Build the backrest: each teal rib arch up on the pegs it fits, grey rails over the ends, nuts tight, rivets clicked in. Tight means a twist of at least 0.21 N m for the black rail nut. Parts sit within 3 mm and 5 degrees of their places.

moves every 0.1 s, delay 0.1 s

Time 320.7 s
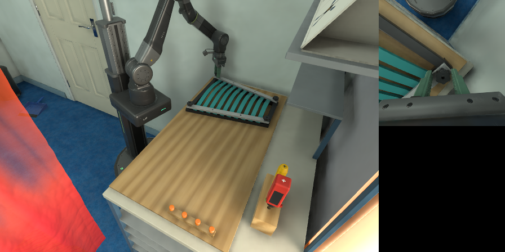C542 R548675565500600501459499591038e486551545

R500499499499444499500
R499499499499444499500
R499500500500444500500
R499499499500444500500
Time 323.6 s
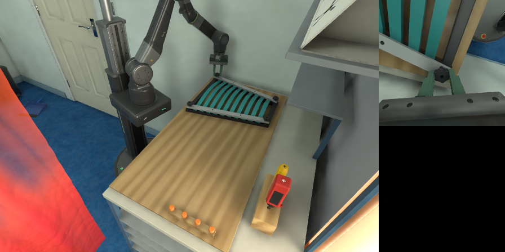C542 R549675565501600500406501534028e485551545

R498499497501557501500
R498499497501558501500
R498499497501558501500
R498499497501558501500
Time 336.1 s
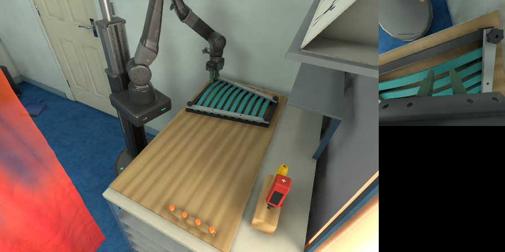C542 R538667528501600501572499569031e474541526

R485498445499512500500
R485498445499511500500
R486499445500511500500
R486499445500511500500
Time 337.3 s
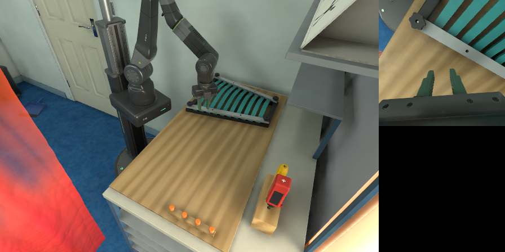C542 R519665458501600501597499525031e469540499

R486499444499512501500
R486498445499512501500
R486498445499511500500
R486499445499511500500
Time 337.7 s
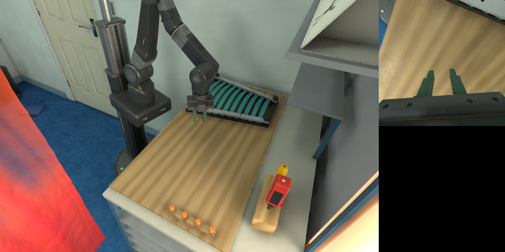C542 R513665434501600500600499507031e471543487

R486499445500511500500
R486499446500511500500
R485498446499512501500
R486498446499512501500
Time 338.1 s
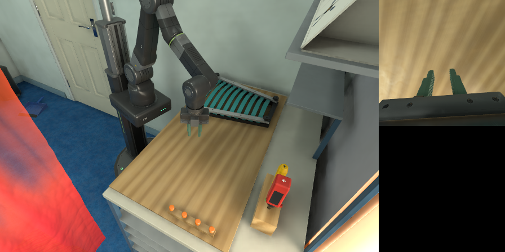C542 R507665411500600501600500490031e472548474

R486498446499511500500
R486499446499511500500
R485499447499511500500
R486499447500511500500
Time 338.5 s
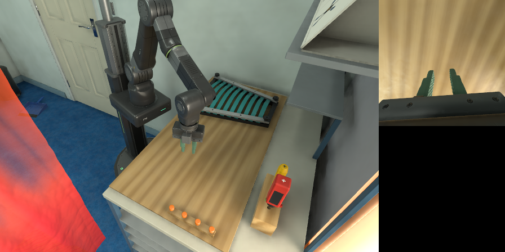C542 R501664387500600500596500474031e472556460

R486498447500512500500
R486498447499512500500
R486498447499511500500
R486498447499511500500
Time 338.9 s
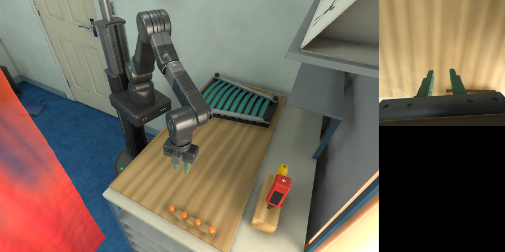C542 R494664364500600501591500458031e471567445

R487499450500511500500
R488499455500510500500
R490499463499508500500
R492498473499506500500
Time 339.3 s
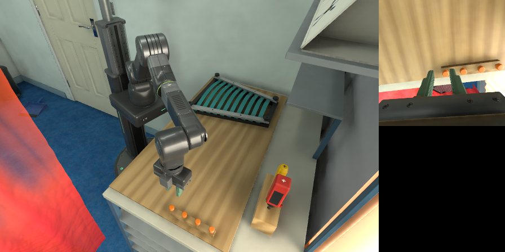C542 R489664344500600501583500445031e470581432

R495498484499504500500
hold
hold
hold
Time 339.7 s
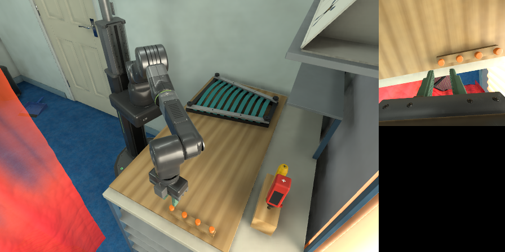C542 R488663340500600500581500442031e469585429

hold
hold
R501499503
hold
hold
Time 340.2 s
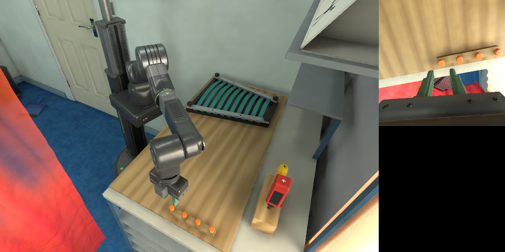C542 R488663340500600500581500442031e470585429

hold
R500511502
R500522502
R500527502
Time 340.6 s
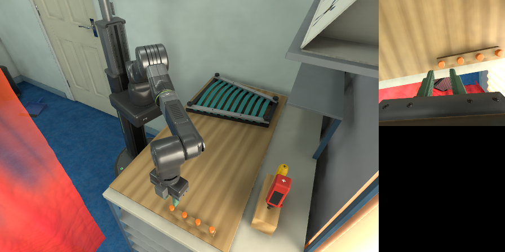C542 R488668340500600500581500442031e470586428

R500525502
R500520502
R500514502
R500508502
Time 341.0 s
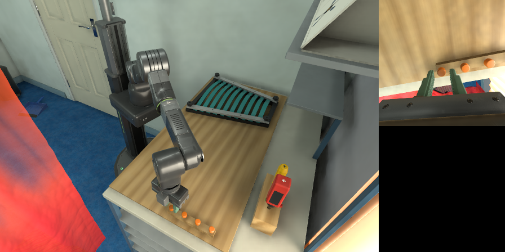C542 R488678340500600500581500442031e471589427

hold
hold
R500498501500500500469
hold
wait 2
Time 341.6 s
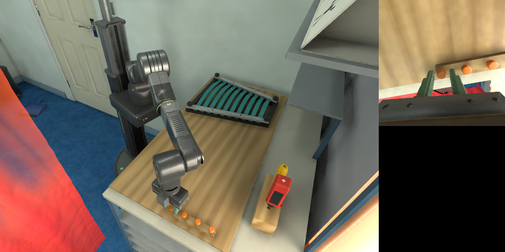C542 R488678340500600500581500442031e471589427

hold
hold
hold
hold
R500485502
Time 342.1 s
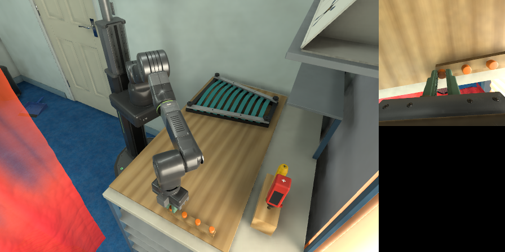C542 R488678340500600500581500442016e471589427

R501470504500499500500
R506464518500496500500
R511470533500494500500
R515481546500491500500
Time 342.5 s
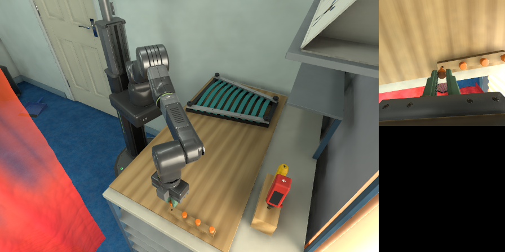C542 R490667345501600500583500445016e470579434

R516492552500489500500
R517498555500489500500
R518499555500489500500
R518499555501489500500
